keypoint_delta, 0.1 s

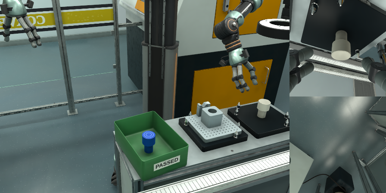R -453 289 966, 0 100 0, 90 0 -43, 126, tips 0 -75 146, 12 74 147, -12 74 147. L 406 461 946, 39 82 -42, 72 1 69, 65, tips 0 42 146, 12 -41 147, -12 -41 146. Camera 602, 0 48 88, 100 0 0

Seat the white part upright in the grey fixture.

R500500500500500500500500500 L509500504497501499505501503t500500500i500500500m500500500
